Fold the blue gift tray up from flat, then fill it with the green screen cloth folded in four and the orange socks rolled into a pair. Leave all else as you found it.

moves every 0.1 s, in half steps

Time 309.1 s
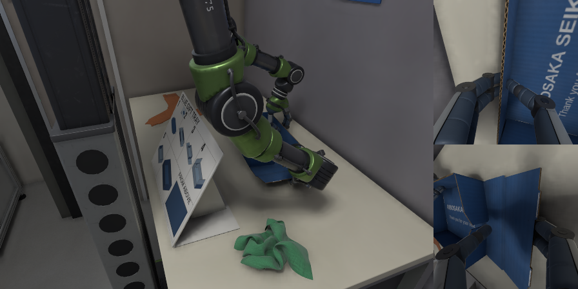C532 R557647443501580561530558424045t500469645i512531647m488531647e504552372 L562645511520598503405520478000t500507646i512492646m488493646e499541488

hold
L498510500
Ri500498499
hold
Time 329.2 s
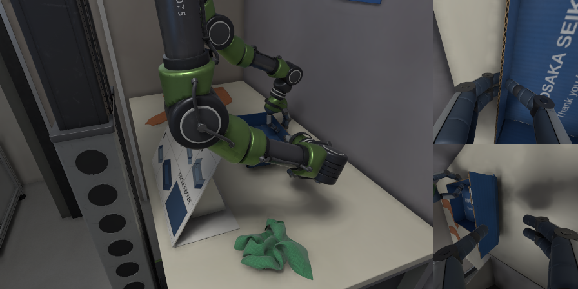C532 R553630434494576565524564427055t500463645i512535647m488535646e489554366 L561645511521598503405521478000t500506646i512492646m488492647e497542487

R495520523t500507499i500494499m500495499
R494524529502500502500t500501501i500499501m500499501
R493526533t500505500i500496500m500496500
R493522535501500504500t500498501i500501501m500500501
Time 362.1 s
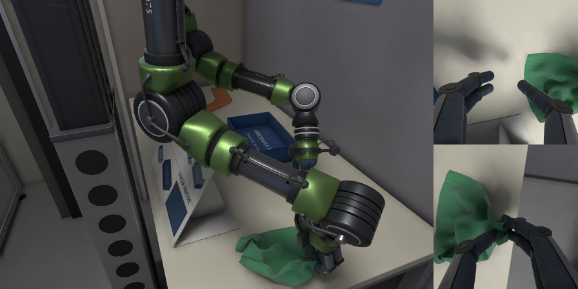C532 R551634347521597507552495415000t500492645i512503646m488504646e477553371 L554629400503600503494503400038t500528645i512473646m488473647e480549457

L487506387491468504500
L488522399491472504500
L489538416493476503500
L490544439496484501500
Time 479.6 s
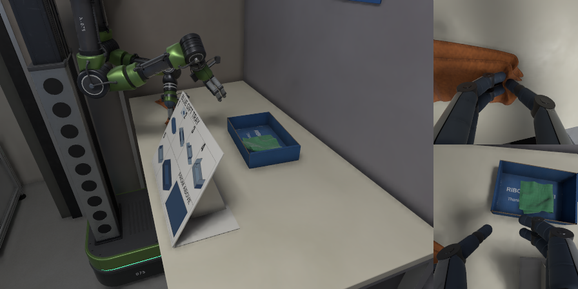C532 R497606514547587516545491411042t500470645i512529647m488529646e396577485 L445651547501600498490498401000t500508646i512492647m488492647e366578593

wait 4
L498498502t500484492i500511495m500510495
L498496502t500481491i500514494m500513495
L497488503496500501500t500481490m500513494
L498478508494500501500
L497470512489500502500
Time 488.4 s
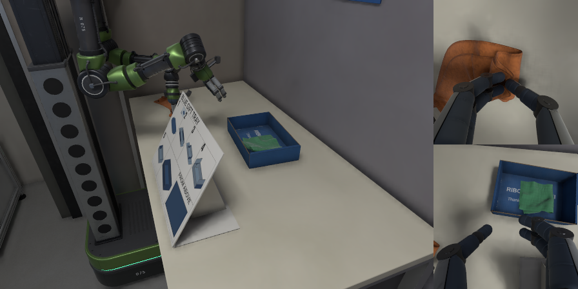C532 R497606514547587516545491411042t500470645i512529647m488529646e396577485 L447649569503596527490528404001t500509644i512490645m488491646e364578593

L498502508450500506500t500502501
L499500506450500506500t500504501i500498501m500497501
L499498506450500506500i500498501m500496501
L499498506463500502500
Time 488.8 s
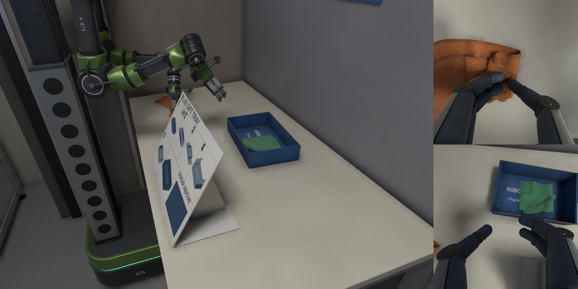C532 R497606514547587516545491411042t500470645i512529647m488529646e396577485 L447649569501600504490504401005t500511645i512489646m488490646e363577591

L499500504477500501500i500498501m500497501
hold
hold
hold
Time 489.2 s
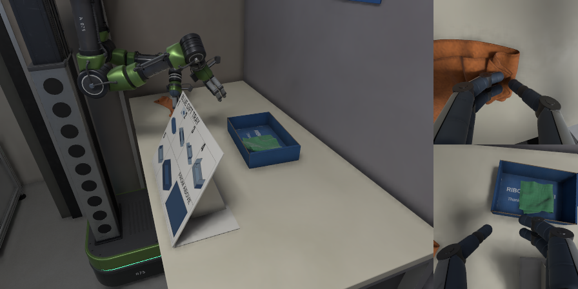C532 R497606514547587516545491411042t500470645i512529647m488529646e396577485 L447649569500600491490491401008t500513645i512488646m488488646e364578590

Lm500497501
L498500500500500500500
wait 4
L498500500487500503500t500506500i500492500m500492500
L496498499474500507500t500515500i500482500m500481500
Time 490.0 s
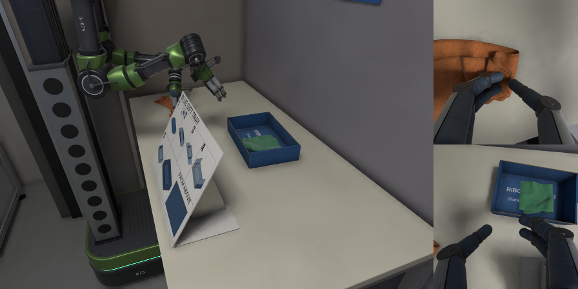C532 R497606514547587516545491411042t500470645i512529647m488529646e396577485 L447649569500599489490489401011t500514645i512487647m488487647e364578590

L496496499466500507500i500480500m500479500
L496496499466500505500i500482500m500482500
L497496497i500487500m500487500
L497500493491500502500
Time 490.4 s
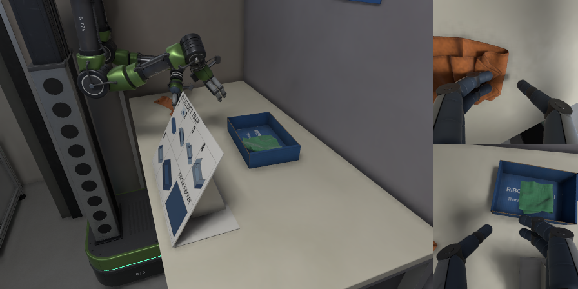C532 R497606514547587516545491411042t500470645i512529647m488529646e396577485 L447648569497596472491472404041t500527645i512470646m488469646e367578590

L496502491506500501500m500494500
L496504489516500499500i500497501m500497501
L495506487523502497500i500499501m500499501
L495506485529500498500i500500501m500501501
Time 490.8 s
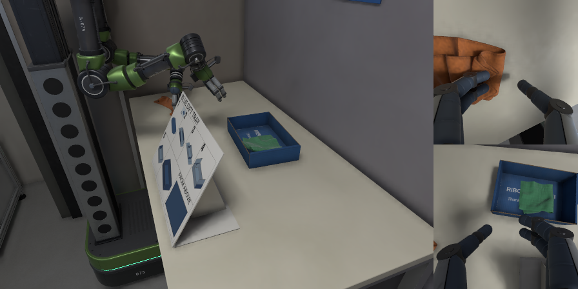C532 R497606514547587516545491411042t500470645i512529647m488529646e396577485 L447648567498597477491477403045t500528645i512467646m488466646e366578590

L495508485533500497500i500502501m500503501
L497508487535500497500i500504501m500505501
L496510489538500496500i500505501m500505501
L498510491538500496500i500505501m500505500
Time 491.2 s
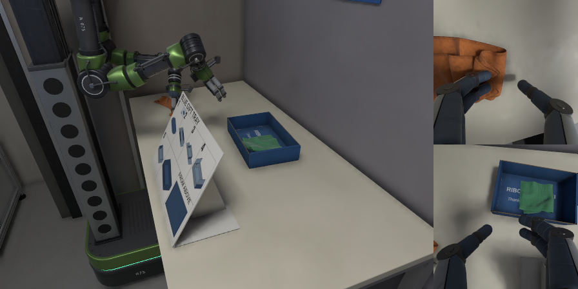C532 R497606514547587516545491411042t500470645i512529647m488529646e396577485 L446649566499600495490495401042t500528645i512469647m488470647e364578591

L495510493535500497500i500505500m500505500
L497508495531500498500i500504500
L497506497521500498500m500503500
Li500503500m500502500
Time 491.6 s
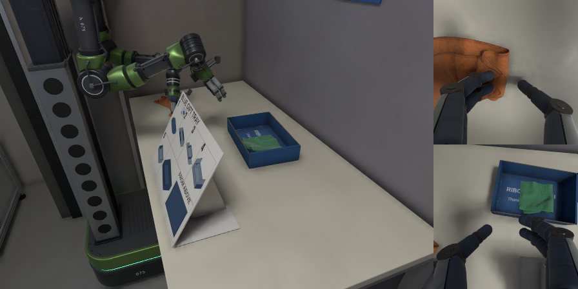C532 R497606514547587516545491411042t500470645i512529647m488529646e396577485 L446650565501599512491512401038t500528645i512473647m488474647e364578592

Lm500502500
hold
hold
L498502502506500499500t500496500i500506499m500506499
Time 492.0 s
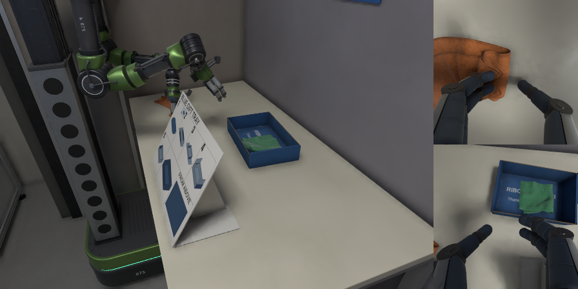C532 R497606514547587516545491411042t500470645i512529647m488529646e396577485 L446650565501599514491514401037t500528645i512474647m488475647e364578592

L500504502511500498500
L499504504515500499500t500495500i500506500m500506500
L499502506515500499500t500496500i500505500m500504500
L498502508515500499500t500496500i500505500m500504500
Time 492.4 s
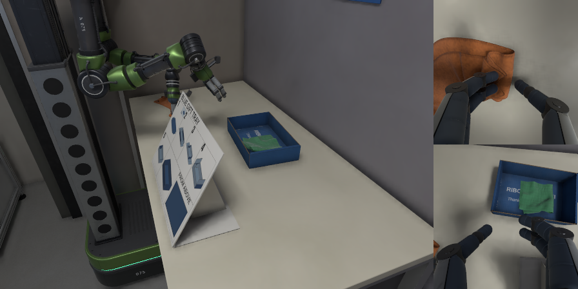C532 R497606514547587516545491411042t500470645i512529647m488529646e396577485 L446650566502598521491521403025t500522645i512481647m488481646e364578592

L498502508515500499500t500496500i500505500m500505500
L499502506515500499500t500496500i500505500m500504500
L498502508515500499500t500496500i500505500m500504500
L499502506515500497500t500496500i500505500m500504500
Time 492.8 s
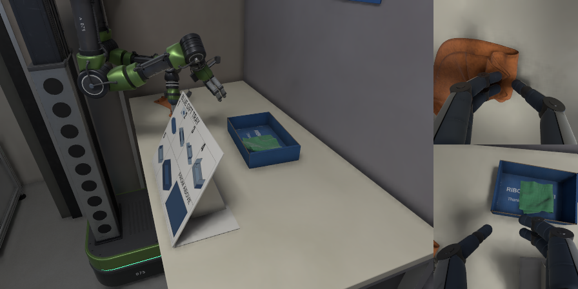C532 R497606514547587516545491411042t500470645i512529647m488529646e396577485 L446650567502596528491528405015t500518645i512486646m488486646e365578592

L498502508517500498500t500496500i500505500m500504500
L498500508515500499500t500496500i500505500m500504500
L498500508t500496500i500504500m500504500
L498500508t500495500i500504500m500503501
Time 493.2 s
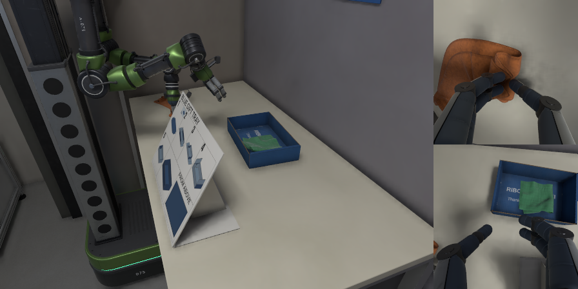C532 R497606514547587516545491411042t500470645i512529647m488529646e396577485 L446650569503594535491535407006t500513645i512491646m488490646e366578593

L498500508500500500500t500495500i500504500m500503501
Lt500495500i500504500m500504500
Lt500495500i500505500m500505500
Lt500494500i500505500m500505500
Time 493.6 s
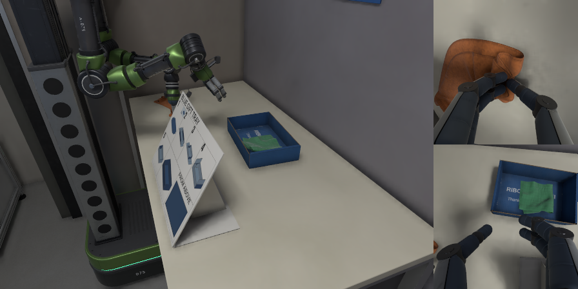C532 R497606514547587516545491411042t500470645i512529647m488529646e396577485 L447650569503594534491534407000t500510646i512494647m488494647e365578593

Lt500494500i500505500m500505500
Lt500493499i500506499m500506499
L498502502t500495497i500504498m500504498
Lt500491496i500508497m500507497
Lt500487494i500511495m500510496
Lt500487494i500511495m500510496
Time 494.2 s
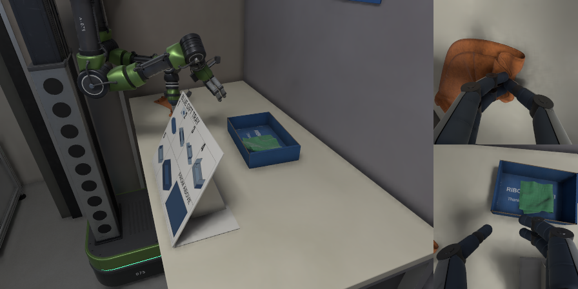C532 R497606514547587516545491411042t500470645i512529647m488529646e396577485 L447650569503594534491534407000t500505646i512496647m488496647e365578593

hold
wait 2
L497502497515500499500
L497500495527500498500t500493496i500507497m500505497
L498500491538502496500t500504499i500496499m500495499
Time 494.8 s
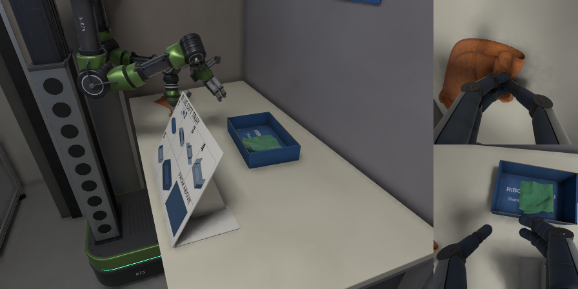C532 R497606514547587516545491411042t500470645i512529647m488529646e396577485 L446650569503592539491539408000t500504645i512496647m488497647e366578593

L498500491538502496500t500515500i500487499m500487499
L499500494531500497500t500517500i500487499m500483500
L498498498523500499500t500516501i500484500
L499496504t500507501i500491501m500492501
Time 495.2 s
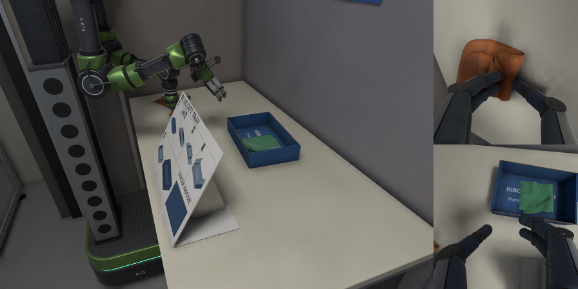C532 R497606514547587516545491411042t500470645i512529647m488529646e396577485 L447650569505583556492556418022t500520645i512482646m488482646e370578592

L499494506506500499500i500496501
L498494508
L498494508498500500500
L498494510494500501500
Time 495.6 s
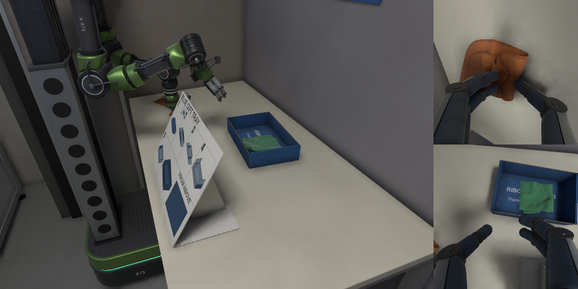C532 R497606514547587516545491411042t500470645i512529647m488529646e396577485 L447649570505582557492557418025t500522646i512480647m488480647e370578592

L500494510490500500500t500499500
L500496510485500501500
L500496508484500501500
L498498508479500502500
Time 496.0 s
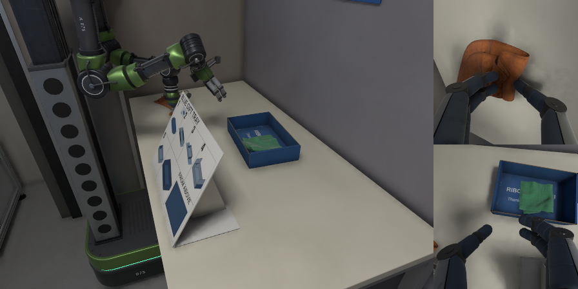C532 R497606514547587516545491411042t500470645i512529647m488529646e396577485 L447648571505586550491551414024t500521646i512480647m488480647e368578592

L498500508479500502500
L497500505484500501500
hold
hold
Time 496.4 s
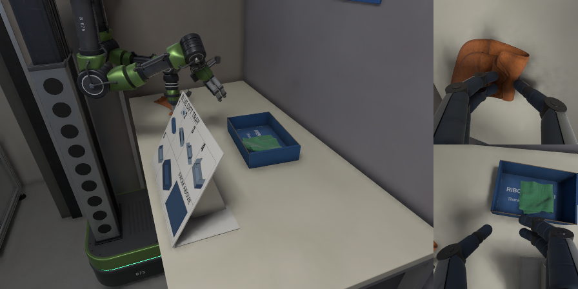C532 R497606514547587516545491411042t500470645i512529647m488529646e396577485 L447648572504590543491543410024t500521646i512480647m488480647e366578593

L500500500498500500500
hold
hold
hold
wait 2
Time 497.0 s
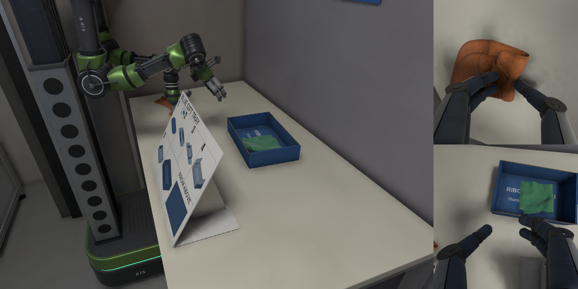C532 R497606514547587516545491411042t500470645i512529647m488529646e396577485 L447649572504591542491543410024t500521646i512480647m488480647e366578593

L497500503489500502500t500504500i500497500m500496500
L498502508481500502500
L497504512471500502500m500497500
L499506512467500503500
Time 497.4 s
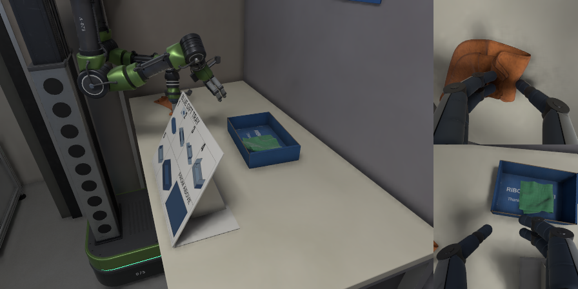C532 R497606514547587516545491411042t500470645i512529647m488529646e396577485 L447649573503594533491533406031t500525646i512477647m488477647e365578593

L498506510465500503500
L498506508469500503500
L499506506477500501500
L499504504485500501500
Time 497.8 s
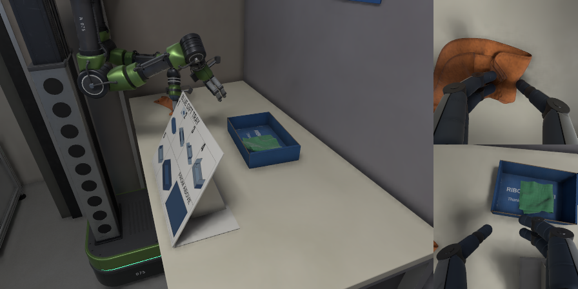C532 R497606514547587516545491411042t500470645i512529647m488529646e396577485 L447650573501598519490519402031t500525646i512477647m488477647e363577592

L500502502492500500500
L498500500i500499500
hold
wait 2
L498500502t500494500i500505500m500508500
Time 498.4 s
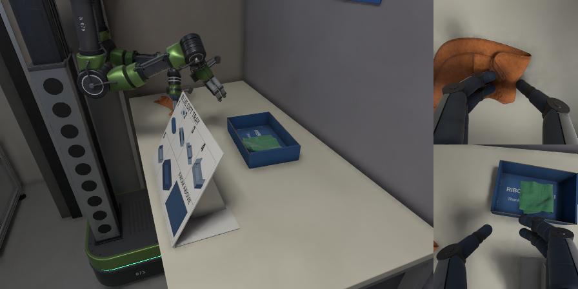C532 R497606514547587516545491411042t500470645i512529647m488529646e396577485 L447650573501599515490515402032t500525646i512476647m488476647e363577591

L499500504502500500500m500510500
L498500508t500494500i500505500m500505500
L498500508502500498500t500494500i500505500m500506500
L498500508t500495500i500505500
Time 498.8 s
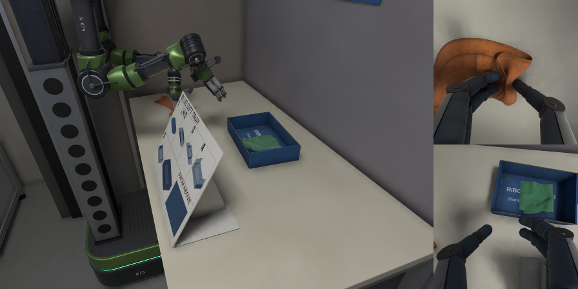C532 R497606514547587516545491411042t500470645i512529647m488529646e396577485 L447650574501599516490516402020t500519646i512482647m488483647e364577591

L498498508498500500500t500498499i500502500m500501500
L500498508494500501500t500495498i500503499m500504499
L500496508487500501500t500498500i500503500m500502500
Lt500498500i500503500m500502500
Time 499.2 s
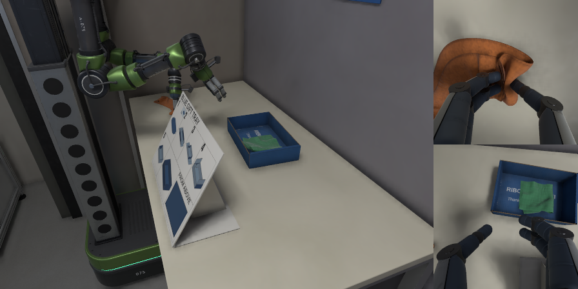C532 R497606514547587516545491411042t500470645i512529647m488529646e396577485 L447650575501599514490514401013t500515645i512484646m488486647e363577591

L499498504t500498500i500503500
Li500503500
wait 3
Lt500497499i500502499
hold
Lm500501499
hold
hold
Lt500497499
